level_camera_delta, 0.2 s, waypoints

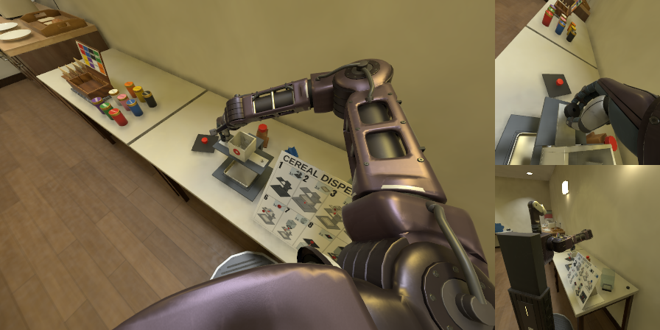R -85 455 437, -3 100 0, -49 -1 87, 21, tips 12 23 104, 20 58 105, 5 55 105, -8 36 47, -18 35 43. Base. Camera 641, 0 83 56, 100 0 0

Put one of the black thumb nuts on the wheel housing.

R500502499500517499485t501510498i499494499m500496499r500500500l501499501 B500500500
